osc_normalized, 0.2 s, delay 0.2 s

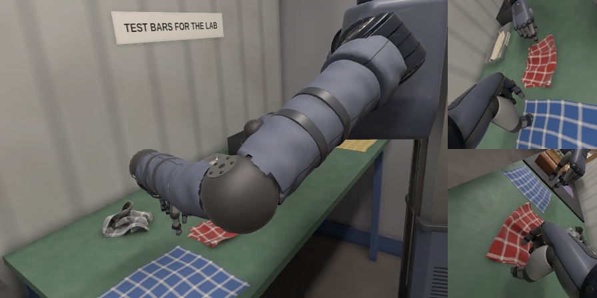R 393 -112 51, 0 0 -100, 32 95 0, 29, tips 15 16 125, 15 78 126, 6 43 74, -10 40 66, -21 39 60. L 491 171 112, 1 1 -100, -13 99 1, 22, tips 15 -21 124, 15 -72 126, 7 -44 74, -10 -40 66, -21 -39 59. Base. Camera 156 809 530, 29 -90 -31, -96 -28 -9

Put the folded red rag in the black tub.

[-0.004, 0.003, -0.002, 0.000, 0.000, 0.000, 0.40, 0.000, 0.000, 0.000, 0.000, 0.000, 0.000, 0.000, 0.000, 0.000, 0.000, 0.000, 0.000, 0.000, 0.000, 0.000, 0.000, 0.000, 0.000, 0.000, 0.000, 0.000, 0.55, 0.000, 0.000, 0.000, 0.000, 0.000, 0.000, 0.000, 0.000, 0.000, 0.000, 0.000, 0.000, 0.000, 0.000, 0.000, 0.000, 0.000, 0.000]
